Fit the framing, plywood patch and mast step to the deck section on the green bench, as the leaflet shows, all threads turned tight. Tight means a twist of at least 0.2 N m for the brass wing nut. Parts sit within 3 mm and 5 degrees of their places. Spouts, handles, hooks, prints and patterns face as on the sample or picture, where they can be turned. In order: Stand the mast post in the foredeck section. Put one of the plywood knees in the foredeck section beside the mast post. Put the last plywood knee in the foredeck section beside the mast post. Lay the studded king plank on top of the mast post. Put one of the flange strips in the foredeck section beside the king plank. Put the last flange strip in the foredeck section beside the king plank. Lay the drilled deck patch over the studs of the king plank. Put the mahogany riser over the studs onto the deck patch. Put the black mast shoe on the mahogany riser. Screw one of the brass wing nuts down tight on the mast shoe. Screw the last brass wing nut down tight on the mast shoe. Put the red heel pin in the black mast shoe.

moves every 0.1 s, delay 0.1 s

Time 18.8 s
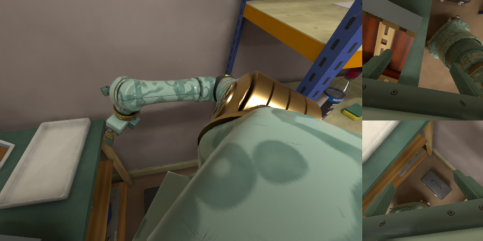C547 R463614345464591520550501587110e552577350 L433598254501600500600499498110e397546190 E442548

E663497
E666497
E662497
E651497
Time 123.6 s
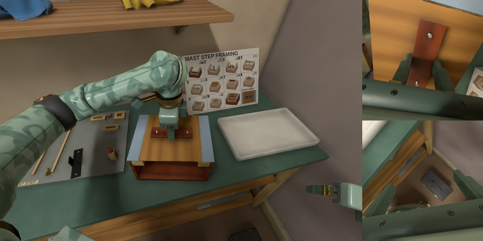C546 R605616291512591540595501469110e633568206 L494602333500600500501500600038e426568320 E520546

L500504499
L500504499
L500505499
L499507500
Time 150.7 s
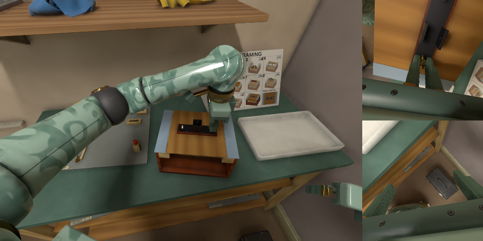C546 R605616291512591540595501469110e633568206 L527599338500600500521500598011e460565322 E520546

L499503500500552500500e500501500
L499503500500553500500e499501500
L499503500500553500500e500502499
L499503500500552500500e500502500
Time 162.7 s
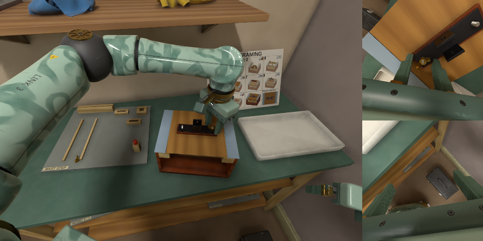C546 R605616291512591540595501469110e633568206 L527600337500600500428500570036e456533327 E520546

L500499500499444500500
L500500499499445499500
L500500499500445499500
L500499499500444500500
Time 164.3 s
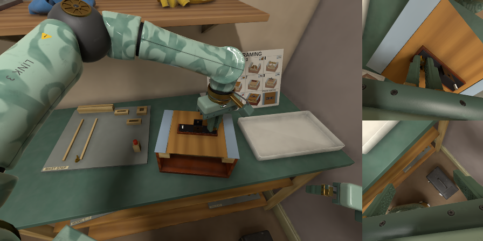C546 R605616291512591540595501469110e633568206 L527600337499600500403499477011e459525325 E520546

L500502500500556500500
L500502500500556500500
L500502501500557500500
L500502501500557500500
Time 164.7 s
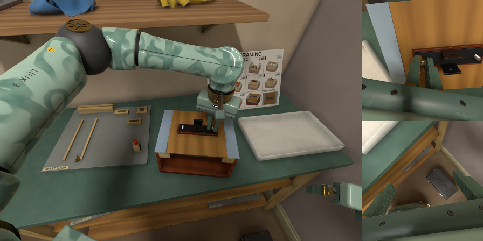C546 R605616291512591540595501469110e633568206 L527600338499600499418500557011e457533327 E520546

L500502501500556500500
L501502500500556500500
L501502500501556500500
L501502500501556500500
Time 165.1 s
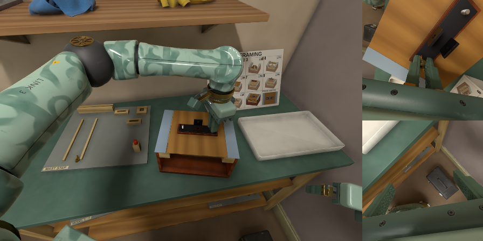C546 R605616291512591540595501469110e633568206 L527600338500600499497501600011e456540327 E520546

L500502500500556500500
L500502500500557500500
L500502500501557500500
L500502500501556500500
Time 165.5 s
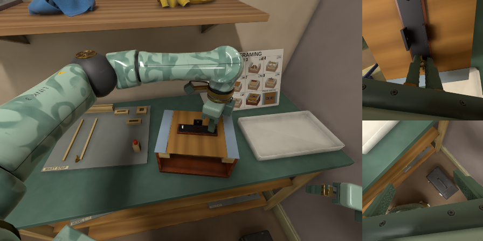C546 R605616291512591540595501469110e633568206 L527600338500600499565501576011e456546327 E520546

L500502500500556500500
L500502499500557500500
L500502499500557500500
L500502499500556500500
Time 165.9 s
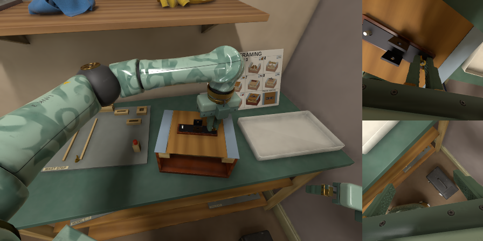C546 R605616291512591540595501469110e633568206 L527600338499600499600501502011e456552326 E520546

L500502499500556500500
L499502499500557500500
L499502499500556500500
L499502500500556500500e504519494
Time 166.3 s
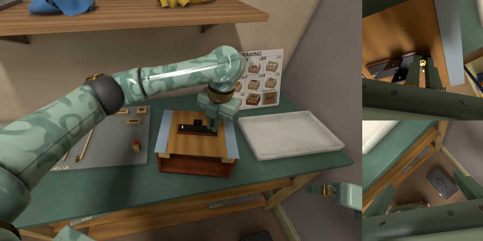C546 R605616291512591540595501469110e633568206 L527600338499600499569500428011e457558325 E520546

L499502500500556500500
L499502500500557500500
L499501500500557500500
L499500500500556500500
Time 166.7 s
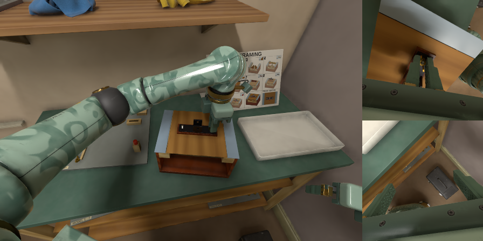C546 R605616291512591540595501469110e633568206 L527600338499600500482500402011e459565323 E520546

L499500500500552500500e506516493
L499500500500533500500
L499500500500512500500
hold
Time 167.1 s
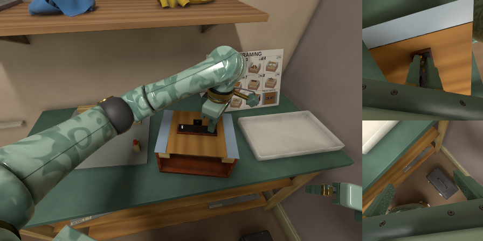C546 R605616291512591540595501469110e633568206 L527600338500600500445499416011e461569321 E520546

hold
L499500500500500500525
hold
hold
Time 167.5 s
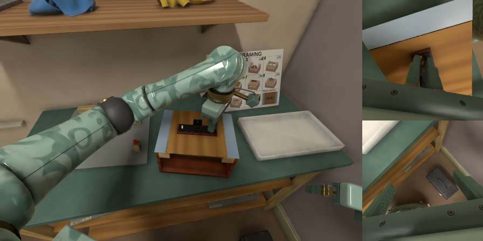C546 R605616291512591540595501469110e633568206 L527600338499600500445499417036e461569321 E520546

hold
L500499499500487500500
L500499499500465500500
L500499500500450500500
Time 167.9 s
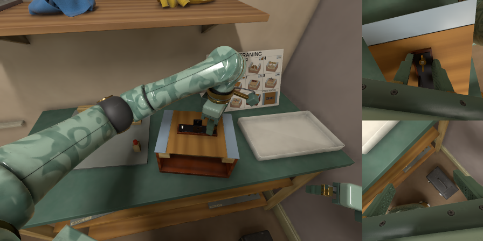C546 R605616291512591540595501469110e633568206 L527600338499600499466499406036e460567322 E520546

L500499500500445500500
L500499500500444500500e495487505
L500499500500444500500
L499499500500444500500
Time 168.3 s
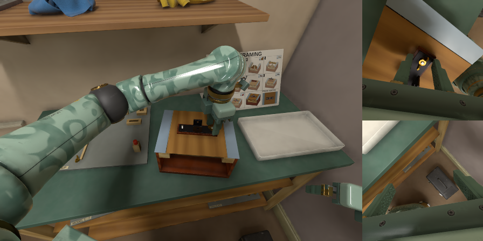C546 R605616291512591540595501469110e633568206 L527600338499600499547500412036e458560324 E520546

L499499500501445500500
L500499499501445500500
L500499499500444500500
L500500500500444499500
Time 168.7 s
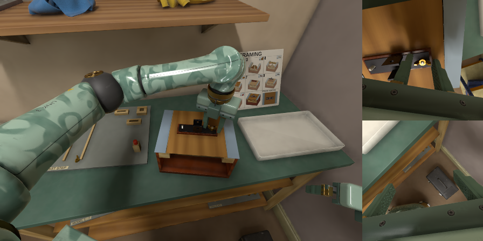C546 R605616291512591540595501469110e633568206 L527600338499600500599501486036e456553326 E520546

L500500500500445499500
L500499499500445500500
L500499499500444500500
L500499500500444500500
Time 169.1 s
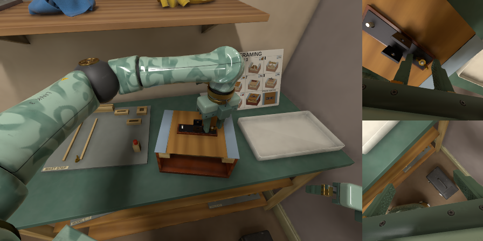C546 R605616291512591540595501469110e633568206 L527600338499600500583501556036e456546327 E520546

L500499500500444500500
L500499499500445499500
L500499499500445499500
L499499500499444500500
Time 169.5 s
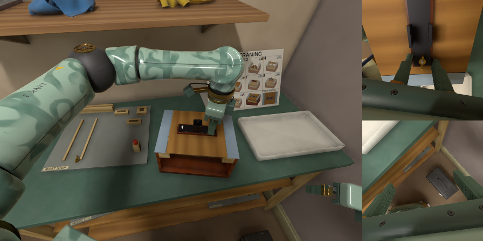C546 R605616291512591540595501469110e633568206 L527600338500600500514500599036e456540327 E520546

L500499500499444500500
L500500499500445500500
L500500499500445500500
L500499500500444499500
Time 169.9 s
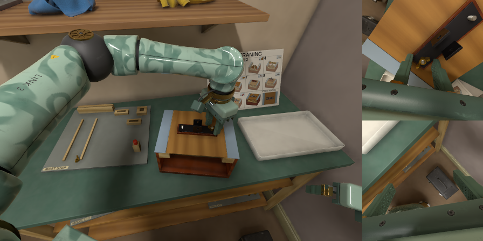C546 R605616291512591540595501469110e633568206 L527600338499600499436500577036e457533327 E520546

L500499500500444499500
L500499499500444500500
L500499499500445500500
L500499499500445499500
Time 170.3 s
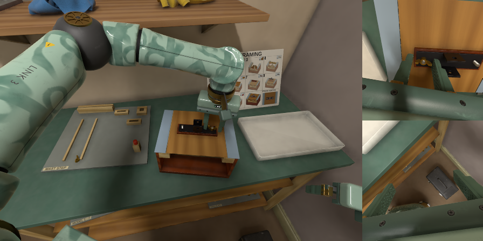C546 R605616291512591540595501469110e633568206 L527600338499600500400499504036e459526325 E520546

L499499500500444499500
L499499500499457500500
L500499500500479500500
L500500499
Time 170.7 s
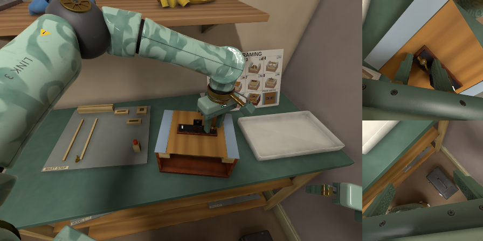C546 R605616291512591540595501469110e633568206 L527600338499600500416499446036e460521324 E520546

hold
L500500500500501500464
L500499500
hold
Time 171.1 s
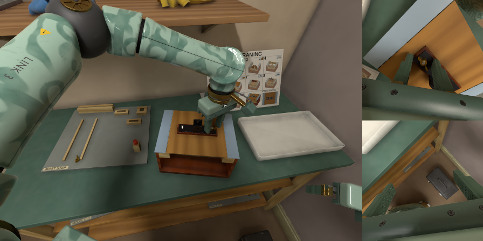C546 R605616291512591540595501469110e633568206 L527600338499600500416499446011e460521324 E520546

L500499500
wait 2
L500499500500512500500
L500500500500534500500
L500501500500550500500
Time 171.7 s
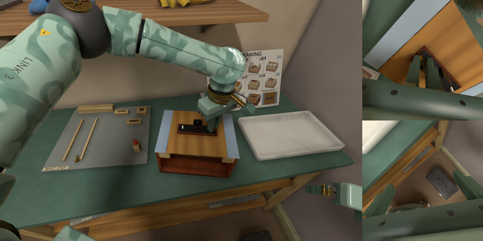C546 R605616291512591540595501469110e633568206 L527600338499600500405499467011e459524325 E520546

L500501500500555500500
L500502500500556500500
L500502500500556500500
L500502500500556500500
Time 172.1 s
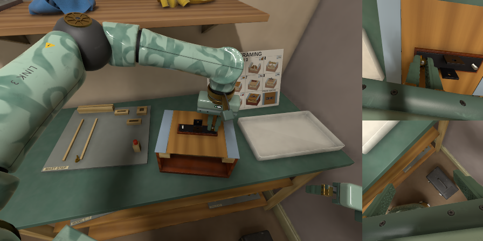C546 R605616291512591540595501469110e633568206 L527600338499600500412500548011e457531326 E520546

L500502500500556500500
L500502500500556500500
L500502500500556500500
L500502500501556500500
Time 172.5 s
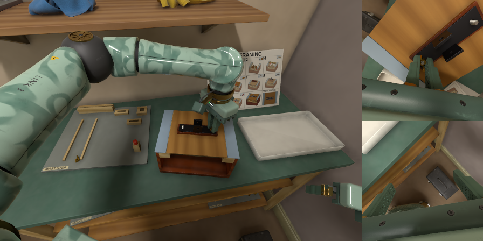C546 R605616291512591540595501469110e633568206 L527600338500600499477501597011e456538327 E520546

L500502500501556500500
L500502500500556501500
L499502500500556501500
L499502500501556500500
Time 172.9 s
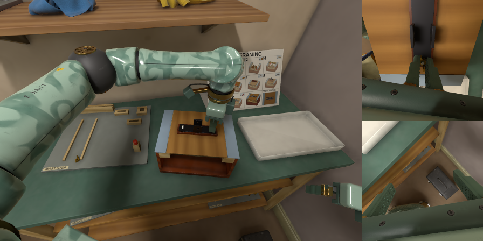C546 R605616291512591540595501469110e633568206 L527600338499600499548501588011e456545327 E520546

L499502500500556500500
L499502500500556500500
L499502500500556500500
L499502500500556500500
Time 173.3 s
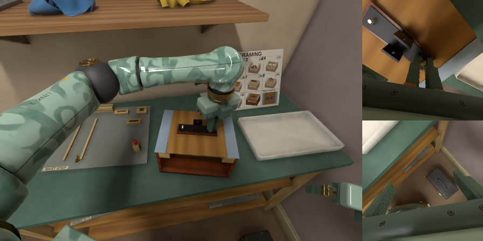C546 R605616291512591540595501469110e633568206 L527600338499600499599501513011e456551326 E520546

L499502500500556500500
L499502500500556500500
L499502500500555500500
L499502500500556500500
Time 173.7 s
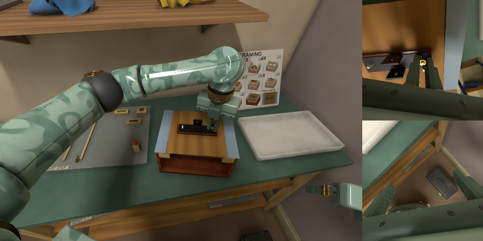C546 R605616291512591540595501469110e633568206 L527600338499600499582500443011e457557325 E520546

L499502500500556500500e504519494
L499502500500556500500
L499501500500556500500
L499501500500548500500
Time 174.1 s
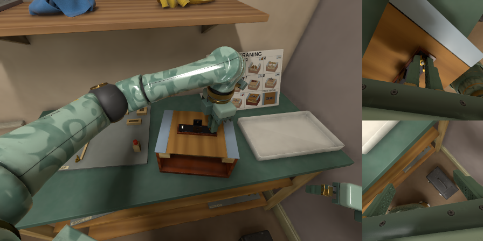C546 R605616291512591540595501469110e633568206 L527600338499600500514500401011e459563323 E520546

L500500500500493500500
hold
hold
hold
